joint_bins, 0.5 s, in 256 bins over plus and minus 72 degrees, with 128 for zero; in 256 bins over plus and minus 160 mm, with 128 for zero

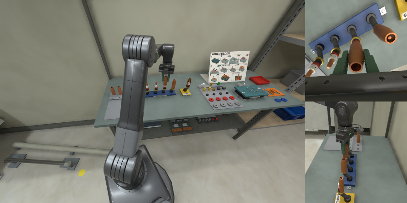R joints 44 46 52 0 82 2, 466 -478 166, 0 0 -100, -72 -69 0, 31. Torso joints 431. Base. Camera -97 -42 620, 62 -35 -70, -49 -87 0

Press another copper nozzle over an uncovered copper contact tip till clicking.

128 131 133 128 120 128 2 128 128 128 128
